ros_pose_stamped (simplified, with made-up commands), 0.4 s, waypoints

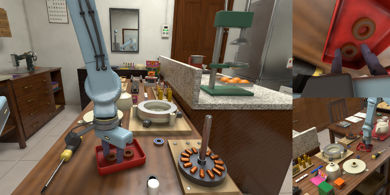R 443 -204 20, -1 0 -100, 40 -92 0, 42. Base. Camera 323 -576 312, 53 79 -31, 84 -55 2
pose: {position: {x: 0.4426, y: -0.2036, z: 0.0198}, orientation: {x: -0.979, y: -0.203, z: 0.005, w: 0.001}}
gripper: {position: 0.0415}
base: {forward: 0.0000, left: 0.0000, turn_left: 0.000}

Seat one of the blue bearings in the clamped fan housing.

pose: {position: {x: 0.4419, y: -0.2015, z: 0.0253}, orientation: {x: -0.979, y: -0.203, z: 0.005, w: 0.001}}
gripper: {position: 0.0489}
base: {forward: -0.0001, left: -0.0001, turn_left: 0.000}
